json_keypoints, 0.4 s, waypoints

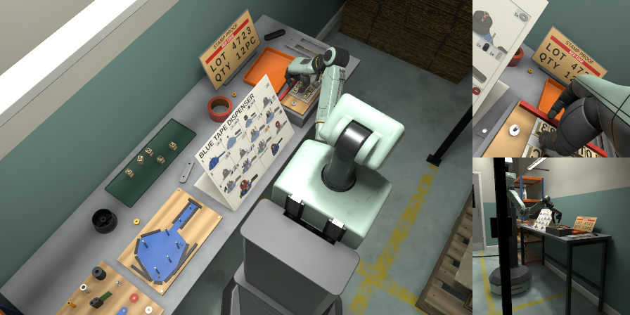R 618 377 974, 0 2 -100, 8 100 2, 15, tips 19 33 149, 20 80 150, 8 54 83, -14 49 75. Base. Camera -392 -62 2296, 40 30 -87, 57 -82 -2
{"arm": {"points": [617.7, 374.5, 1093.5, 616.5, 359.5, 973.2, 619.1, 394.1, 973.8], "thumb": [19.5, 33.1, 148.6], "index": [20.4, 80.2, 150.3], "middle": [8.3, 53.6, 82.7], "ring": [-13.6, 49.3, 75.0]}, "base": [0.0, 0.0, 0.000]}

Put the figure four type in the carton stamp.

{"arm": {"points": [614.0, 385.7, 1227.8, 611.7, 371.2, 1107.4, 614.8, 405.4, 1108.2], "thumb": [19.3, 33.2, 148.5], "index": [19.8, 79.7, 150.5], "middle": [8.0, 52.6, 89.9], "ring": [-13.6, 48.4, 79.8]}}
